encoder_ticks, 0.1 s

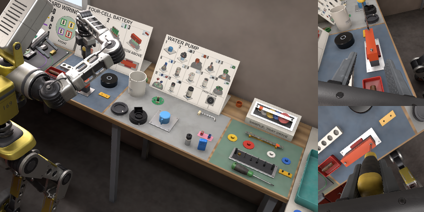R joints 113 22 -100 91 -68 89 86, 441 -56 239, 0 0 -100, -32 -95 0, 29. L joints 28 51 -21 103 -65 74 -85, 424 160 166, 5 -91 -42, -92 12 -37, 50. Torso joints 383. Base. Camera -790 -1109 1381, 67 33 -67, 53 -84 11
3338,2294,911,3081,1271,3060,3025,29,2363,2632,1806,3225,1308,2888,1080,50,383,0,0,2048

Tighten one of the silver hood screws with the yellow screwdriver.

3363,2288,872,3081,1295,3032,3351,0,2365,2632,1806,3225,1308,2889,1081,50,382,0,0,2048
